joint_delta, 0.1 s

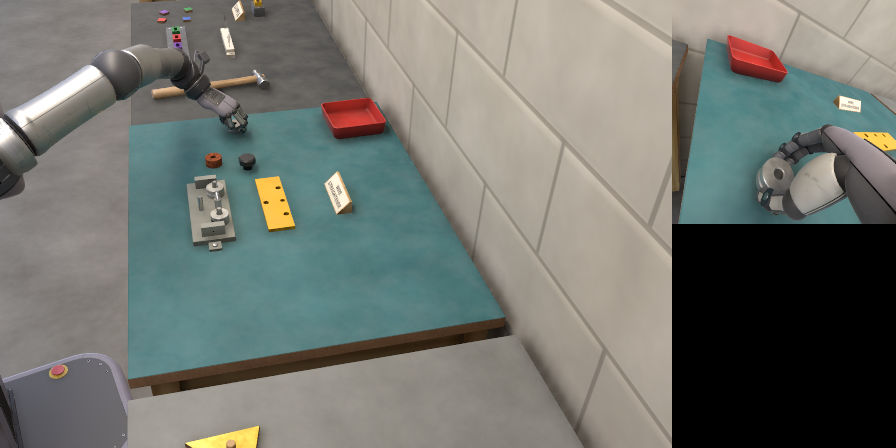R joints 108 -17 51 56 88 73 -41, 602 124 17, 30 19 -93, 52 -85 0, 29, tips 12 18 104, 20 59 105, 5 60 105, -9 34 52. Torso joints 692. Base. Camera 137 -1276 830, 37 70 -60, 89 -46 1

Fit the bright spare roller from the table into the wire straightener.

R533513519515513517485485t501514496i499493498m500494498r500500498 B500500500
